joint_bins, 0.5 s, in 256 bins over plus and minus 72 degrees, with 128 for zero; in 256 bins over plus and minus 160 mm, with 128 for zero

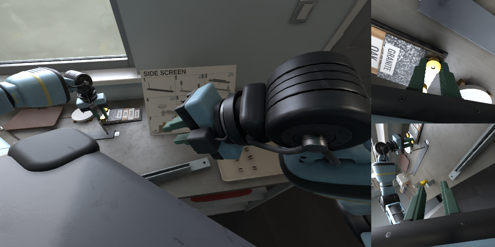R joints 91 2 -53 123 -109 86 106, 313 138 328, -1 74 -67, 0 -67 -74, 26. L joints 74 84 -68 78 -90 71 -136, 400 644 46, 1 0 -100, -77 63 0, 23. Torso joints 427. Base. Head 29 49. Camera 172 37 553, 58 31 -75, 48 -88 0

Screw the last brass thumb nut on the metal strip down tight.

128 128 128 128 128 128 128 61 128 128 128 128 128 128 127 88 128 128 128 128 128 128
